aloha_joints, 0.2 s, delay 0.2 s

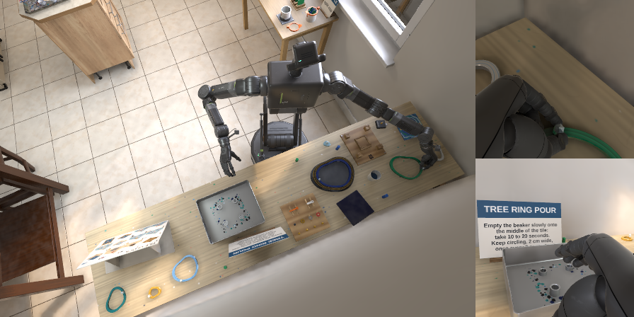R joints -26 59 24 130 47 -32 54, 425 -327 178, 49 49 -72, 87 -27 41, 96, tips 15 -12 123, 21 106 124, 4 106 125, -13 107 122, -28 104 102. L joints 18 55 28 42 52 -52 42, 402 792 22, 61 -28 -74, -13 -96 26, 0, tips 15 -37 124, 16 -59 125, 7 -44 71, -10 -40 63, -21 -40 57. Torso joints 308. Base. Camera 875 -215 1588, -33 -7 -94, 0 100 -7
[0.309, 0.967, 0.495, 0.727, 0.905, -0.905, 0.736, 0.00, 0.015, -0.037, 0.124, 0.016, -0.059, 0.125, 0.007, -0.044, 0.071, -0.010, -0.040, 0.063, -0.021, -0.040, 0.057, -0.460, 1.031, 0.422, 2.265, 0.829, -0.563, 0.942, 1.00, 0.015, -0.012, 0.123, 0.021, 0.106, 0.124, 0.004, 0.106, 0.125, -0.013, 0.107, 0.122, -0.028, 0.104, 0.102, 0.308, 0.000, 0.000, 0.000]

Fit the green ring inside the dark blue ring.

[0.297, 0.976, 0.501, 0.757, 0.901, -0.927, 0.760, 0.00, 0.017, -0.051, 0.119, 0.018, -0.045, 0.120, 0.007, -0.044, 0.067, -0.010, -0.041, 0.059, -0.021, -0.040, 0.055, -0.460, 1.030, 0.422, 2.264, 0.829, -0.563, 0.942, 1.00, 0.015, -0.012, 0.123, 0.021, 0.106, 0.124, 0.004, 0.106, 0.125, -0.013, 0.107, 0.122, -0.028, 0.104, 0.102, 0.308, 0.000, 0.000, 0.000]
